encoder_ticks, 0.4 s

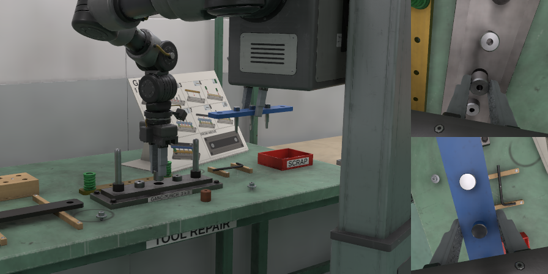R joints 109 56 -126 139 -59 -8 94, 365 -305 1047, 5 17 -98, 95 -31 0, 46. L joints 85 -5 -115 86 -64 -4 73, 460 -11 922, 0 0 -100, -95 31 0, 25. Torso joints 871. Base. Camera -500 1135 1293, 57 -80 -19, -81 -58 1
3288,2690,618,3625,1378,1953,3118,46,3012,1994,735,3024,1315,2006,2875,25,871,0,0,2048

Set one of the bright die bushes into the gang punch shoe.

3295,2690,620,3631,1374,1957,3125,36,2989,1992,723,3005,1329,1993,2860,0,872,0,0,2048
